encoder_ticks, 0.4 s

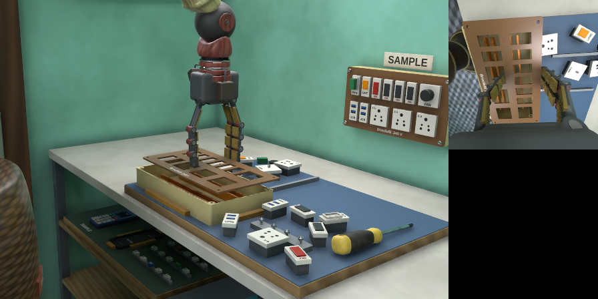R joints -22 17 29 96 0 38 90, 541 213 92, 0 1 -100, 93 38 1, 85. Torso joints 218. Camera 304 -818 380, 24 94 -25, 97 -24 2
1793,2241,2374,3136,2053,2481,3071,85,218

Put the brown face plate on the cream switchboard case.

1793,2232,2387,3157,2048,2462,3075,76,218
